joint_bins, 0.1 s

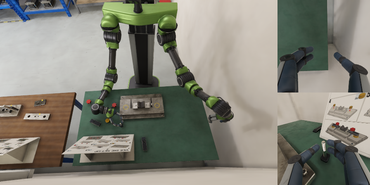R joints 9 31 70 81 -102 18, 730 -97 913, 62 75 -25, 77 -64 0, 18, tips 0 -19 146, 12 16 147, -12 17 147. L joints 28 65 56 -35 -98 -129, 672 610 1032, 0 0 -100, -2 100 0, 53, tips 0 36 146, 12 -34 147, -12 -34 147. Torso joints 501. Base. Camera 1005 155 1997, -46 -11 -88, -12 99 -6

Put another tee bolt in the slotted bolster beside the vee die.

128 128 128 128 128 128 15 128 129 128 128 127 128 128 127 128 128 128 128 128 128 128 109 128 128 128 128 128 128 128 128 128 128 128 128 128
